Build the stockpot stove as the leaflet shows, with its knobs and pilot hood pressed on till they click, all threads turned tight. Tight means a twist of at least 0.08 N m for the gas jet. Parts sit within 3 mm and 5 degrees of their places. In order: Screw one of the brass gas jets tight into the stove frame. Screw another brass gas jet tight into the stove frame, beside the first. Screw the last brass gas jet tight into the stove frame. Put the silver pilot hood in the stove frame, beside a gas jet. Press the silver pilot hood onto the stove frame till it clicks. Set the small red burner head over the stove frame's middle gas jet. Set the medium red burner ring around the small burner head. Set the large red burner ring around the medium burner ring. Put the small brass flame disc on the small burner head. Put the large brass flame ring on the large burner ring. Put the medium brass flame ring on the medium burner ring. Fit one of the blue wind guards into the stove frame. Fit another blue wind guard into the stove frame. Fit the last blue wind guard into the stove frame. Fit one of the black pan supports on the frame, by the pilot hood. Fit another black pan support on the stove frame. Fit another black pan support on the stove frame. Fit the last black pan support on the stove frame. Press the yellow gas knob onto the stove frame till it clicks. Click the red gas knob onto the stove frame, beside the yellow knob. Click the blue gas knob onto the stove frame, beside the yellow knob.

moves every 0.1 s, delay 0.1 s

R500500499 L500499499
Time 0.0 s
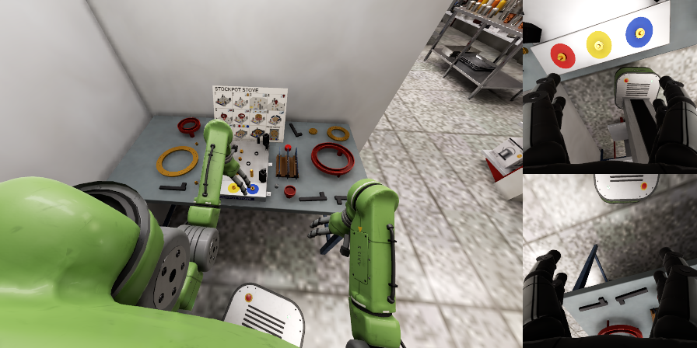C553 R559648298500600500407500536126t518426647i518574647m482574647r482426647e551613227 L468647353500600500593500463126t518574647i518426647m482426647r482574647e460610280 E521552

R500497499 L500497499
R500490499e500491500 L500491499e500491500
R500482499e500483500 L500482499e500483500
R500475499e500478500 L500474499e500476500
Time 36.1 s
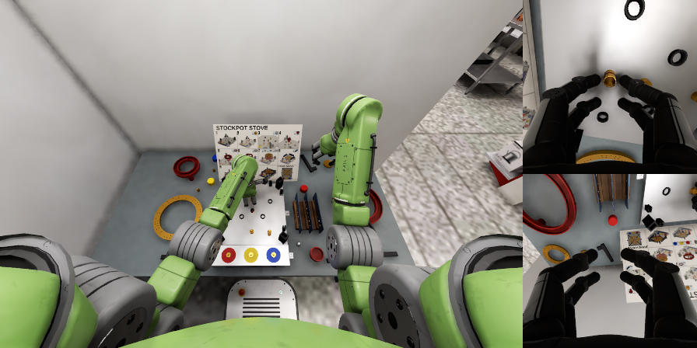C555 R557626356502596528400500507030t518477646i518523647m482523647r482477647e551608274 L485691348500600500532500405024t518520647i518480647m482480646r482520646e461612276 E500555

L506500492500438500500
L507499494500438500500
L508500495499439500500
L509499497500439500500
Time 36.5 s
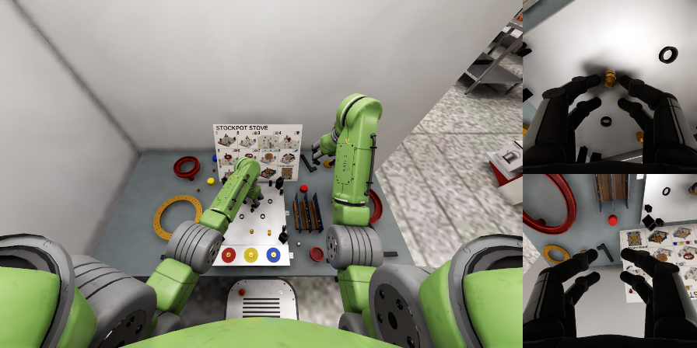C555 R557626356502596528400500507030t518477646i518523647m482523647r482477647e551608274 L488691345500600500593500464024t518520647i518480647m482480646r482520646e462609275 E500555

L508499499500442500500
L505499499500463500500
L502499499500485500500
hold
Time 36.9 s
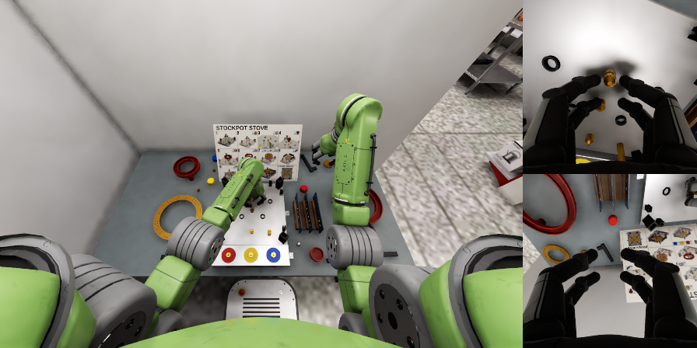C555 R557626356502596528400500507030t518477646i518523647m482523647r482477647e551608274 L490691345500600500596500527024t518520647i518480647m482480646r482520646e463606276 E500555

hold
L499500499500502500500t500497500i500503500m500502500r500497500
Lt500495500i500505500m500505500r500495500e500504500
L499499499500502500500t500495500i500505500
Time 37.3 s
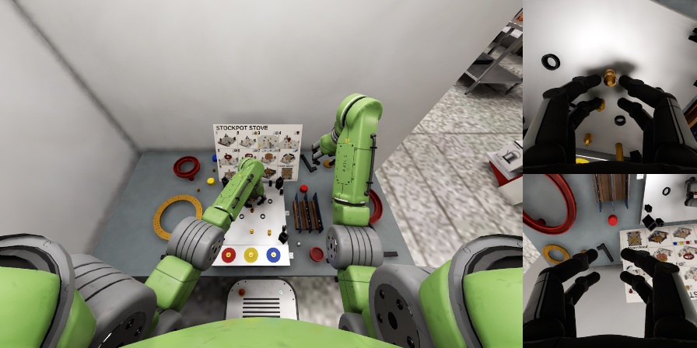C555 R557626356502596528400500507030t518477646i518523647m482523647r482477647e551608274 L490691345500600500596500529023t518519647i518480647m482481646r482519646e463606276 E500555

Lt500495500i500505500m500505500r500495500
L500498500500502500500t500496500i500505500m500505500r500495500
Lt500497499i500504499m500503499r500497499
L500500499500503500500t500492497i500512495m500510496r500490496
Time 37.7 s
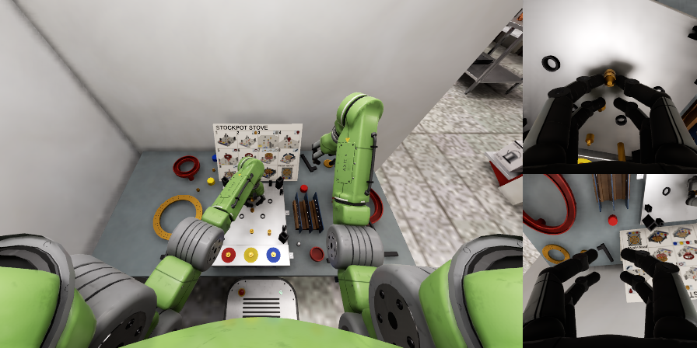C555 R557625356502596528400500507030t518477646i518523647m482523647r482477647e551607274 L490690345500600500597500526013t518514647i518485647m482487646r482513647e463606276 E500555

L499500499500507499500t500487494i500520491m500516492r500484492
L496499499500520499500t500486493i500521490m500516492r500484492
L494499499501535500500t500485493i500523489m500514493r500486493
L492499500501548500500m500513494r500487494
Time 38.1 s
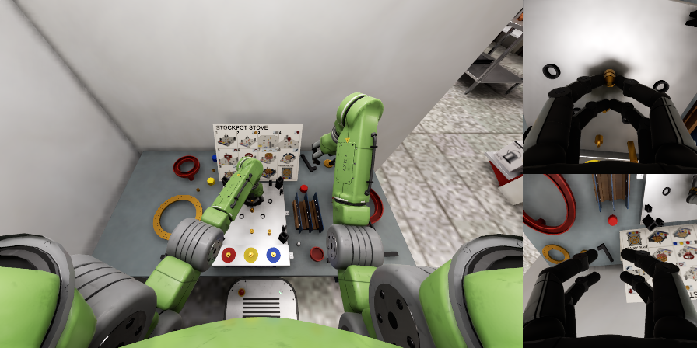C555 R557625356502596528400500507030t518477646i518523647m482523647r482477647e551607274 L489691345500600499600500507010t518512646i518486646m482494643r482506643e463607276 E500555

L491499501500556500500
L491499503500559500500
L493499505500560500500
L494499507501560500500
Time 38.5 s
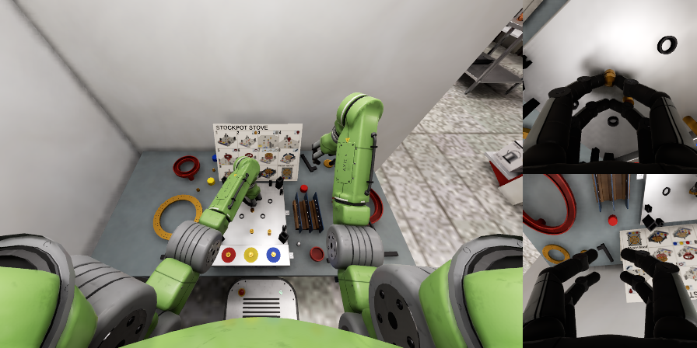C555 R557625356502596528400500507030t518477646i518523647m482523647r482477647e551607274 L486691346500600500575500434010t518512646i518487646m482494643r482505643e461609275 E500555

L496499508501560499500
L498499508500560500500
L500499508500560500500
L502499508500560500500
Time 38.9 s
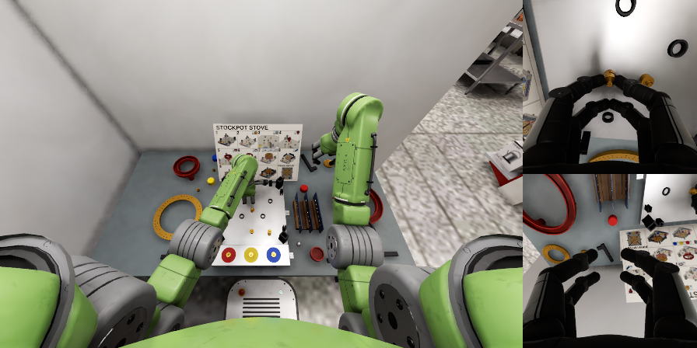C555 R557625356502596528400500507030t518477646i518523647m482523647r482477647e551607274 L485691349500600500499500400010t518512646i518487646m482494643r482505643e461612277 E500555

L504499508500559500500
L506499506501560500500
L507499505501560499500
L508499504500560499500
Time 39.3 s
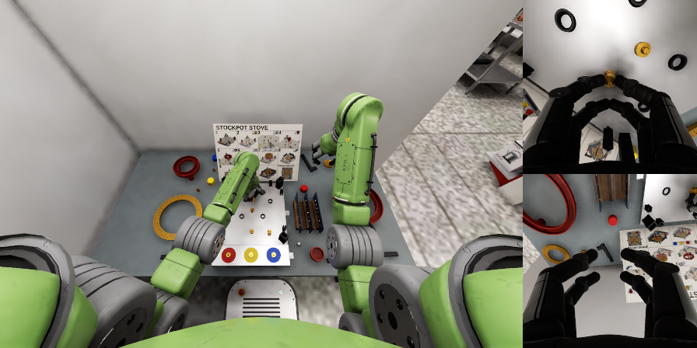C556 R557625356502596528400500507030t518477646i518523647m482523647r482477647e551607274 L486691353499600500424500435010t518512646i518487646m482494643r482505643e462614280 E500555

L509499502500559500500
L509499500500559500500
L510499498500560500500
L509499496500560500500
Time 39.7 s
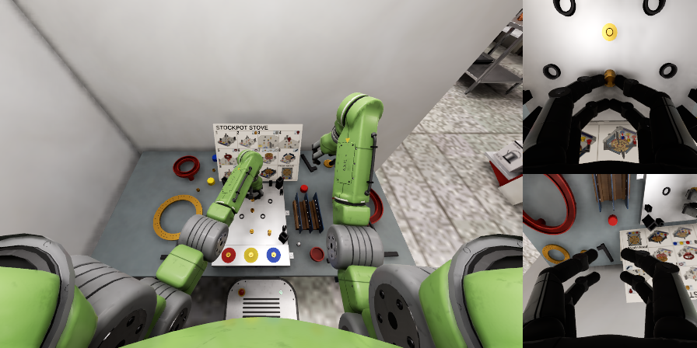C556 R557625356502596528400500507030t518477646i518523647m482523647r482477647e551607274 L490691354500600500401500514010t518512646i518487646m482494643r482505643e464616282 E500555

L508499494500560499500
L507499492500560499500
L505499491500560500500
L503499490500559500500
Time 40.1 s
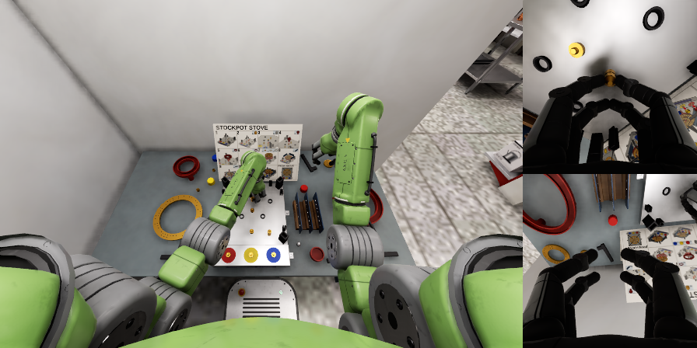C556 R557625355502596528400500507030t518477646i518523647m482523647r482477647e551607274 L493691352500600500446500584010t518513646i518487646m482494643r482505643e465619280 E500555

L502499490500559500500
L500499489500560500500
L498499490500556500500
L498499493500536500500
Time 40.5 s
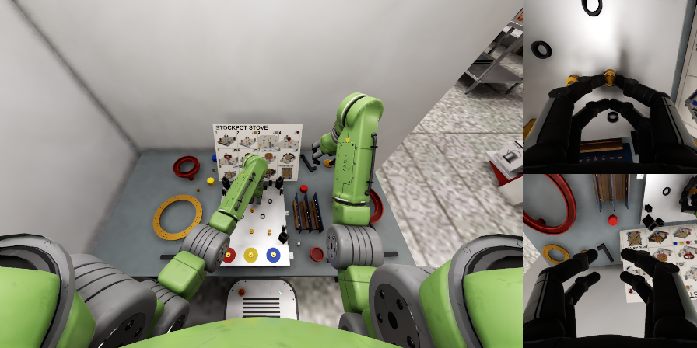C556 R557625355502596528400500507030t518477646i518523647m482523647r482477647e551607274 L493691348500600500527500596010t518513646i518487646m482494643r482505643e464622277 E500555

L499499497500514500500
hold
Le499512500
hold
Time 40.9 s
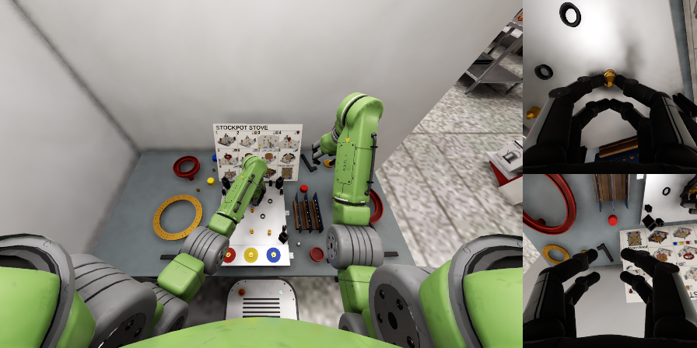C555 R557625356502596528400500507030t518477646i518523647m482523647r482477647e551607274 L493691347500600500547500588010t518513646i518487646m482494643r482505643e464623276 E500555

hold
hold
L500499499500498500500t500488495i500517493m500510495r500490495
L500499499500495500500t500496499i500506498m500503499r500497499
L500499501500486500500t500501500i500499500m500499500r500501500
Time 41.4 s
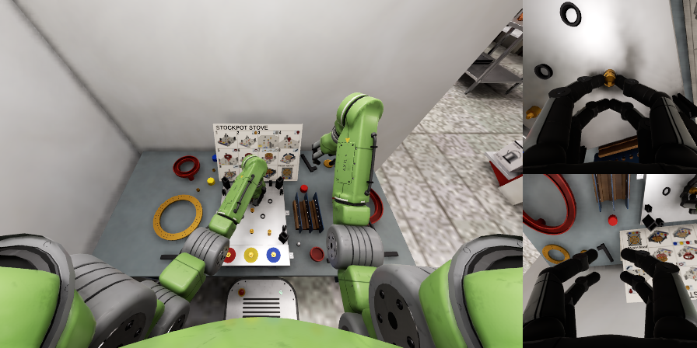C555 R557625356502596528400500507030t518477646i518523647m482523647r482477647e551607274 L493691347500600500546500589010t518513646i518487646m482494643r482506643e464625276 E500555

L501499503500475500500t500501500i500499500m500499500r500501500
L501499505500460500500t500501500i500498500m500498500r500502500
L500499507500449500500t500502500i500498500m500498500r500502500
L498500507500444500500t500505499i500495499m500493500r500507500
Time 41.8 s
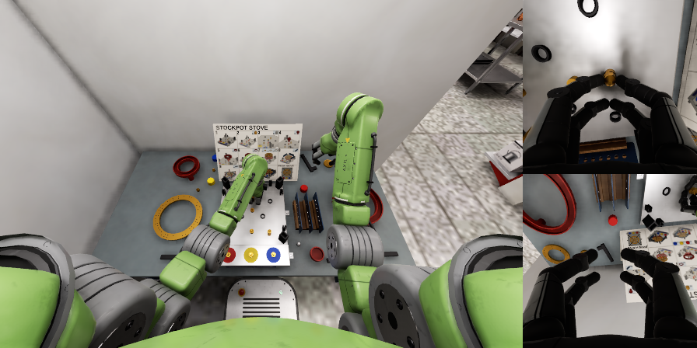C555 R557625356502596528400500507030t518477646i518523647m482523647r482477647e551607274 L494691349500600500513500599015t518515647i518484647m482492644r482508644e464623278 E500555

L496500507500443500500t500506499i500496500m500491502r500509502
L495499507500443500500t500503500m500491502r500509502
L494499506500443500500m500494502r500506502
L493499504500443500500m500496501r500504501
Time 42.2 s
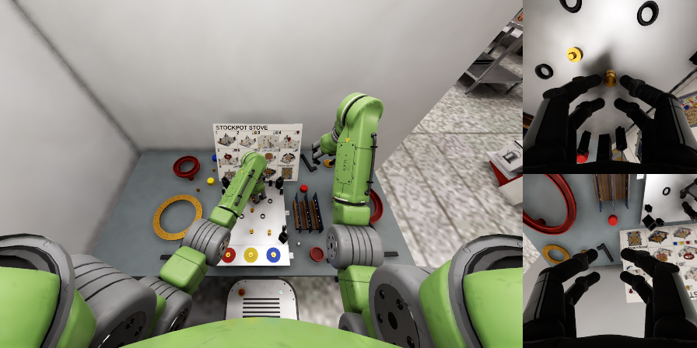C555 R557625356502596528400500507030t518477646i518523647m482523647r482477647e551607274 L493691352500600500438500578024t518521646i518480647m482484645r482516645e465620281 E500555

L492499502500443500500m500498501
L491499501500442501500
L490500499500442501500
L491500497500443500500
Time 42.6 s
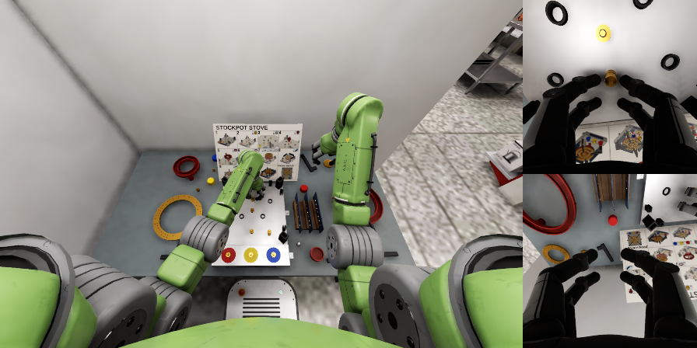C555 R557625356502596528400500507030t518477646i518523647m482523647r482477647e551607274 L489691354500600500400500508024t518520647i518480647m482481646r482519646e464617282 E500555

L492499496500443500500
L493499494500443500500
L493499493500443500500
L494500491500443500500
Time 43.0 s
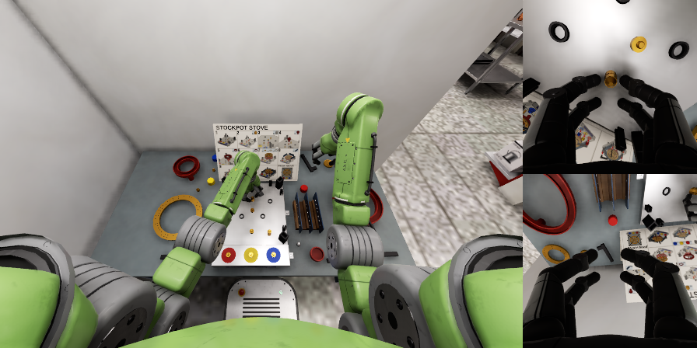C555 R557625356502596528400500507030t518477646i518523647m482523647r482477647e551607274 L486691353500600500426500433024t518520647i518480647m482480646r482519646e462615280 E500555

L496499492500443500500
L498499490500442500500
L500499491500446500500
L501499494500465500500
